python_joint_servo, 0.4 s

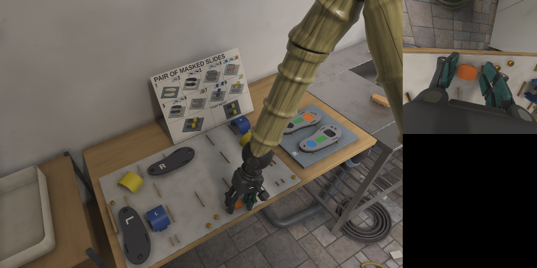R joints 148 23 -9 136 -21 -4 -132, 516 -317 41, 14 18 -97, 74 63 23, 56. Torso joints 651. Base. Camera 392 133 853, 33 -62 -71, -91 -41 -7
arm.servo_j([2.586, 0.409, -0.165, 2.378, -0.361, -0.066, -2.301])
arm.gripper.move(0.056)
torso.move(0.651)
base.move(0.000, 0.000, 0.000)

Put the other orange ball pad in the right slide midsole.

arm.servo_j([2.573, 0.407, -0.162, 2.375, -0.362, -0.056, -2.298])
arm.gripper.move(0.039)
base.move(0.000, 0.000, -0.001)
